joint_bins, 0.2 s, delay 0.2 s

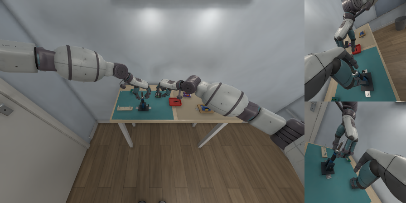R joints 72 47 -62 105 63 -35 0, 744 -66 910, 22 26 -94, 60 72 35, 11, tips 21 36 153, 23 80 155, 9 54 93. L joints 123 40 -123 99 113 -28 -28, 704 70 914, -2 0 -100, -33 94 1, 33, tips 21 -32 153, 34 -85 154, 9 -85 155. Torso joints 484. Base. Head 0 49. Camera 192 0 1445, 66 0 -75, 0 -100 0

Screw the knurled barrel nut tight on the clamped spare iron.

128 128 128 129 128 128 128 24 128 128 128 128 128 128 128 128 128 147 116 101 135 105 151 177 71 128 128 128 128 128 128 128 128 128 127 128 128 128 128 128
